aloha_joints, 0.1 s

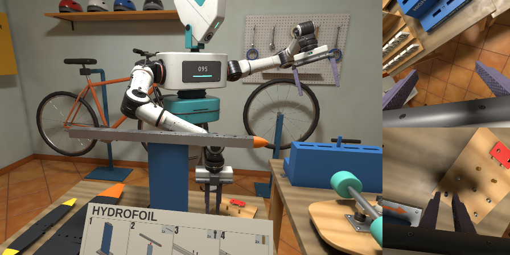R joints 72 26 -105 81 -103 66 -91, 474 -133 62, 0 0 -100, 48 88 0, 26. L joints 126 72 -97 108 -87 99 -25, 458 392 480, 34 8 -94, -80 -50 -33, 128. Torso joints 376. Base. Camera 1102 -547 588, -86 44 -27, 46 89 1
[2.191, 1.263, -1.691, 1.886, -1.513, 1.722, -0.429, 1.00, 1.261, 0.452, -1.829, 1.416, -1.805, 1.150, -1.593, 0.20, 0.376, 0.000, 0.000, 0.000]

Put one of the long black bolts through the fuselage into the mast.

[2.191, 1.263, -1.691, 1.885, -1.513, 1.722, -0.430, 1.00, 1.242, 0.430, -1.857, 1.371, -1.809, 1.108, -1.602, 0.20, 0.376, 0.000, 0.000, 0.000]
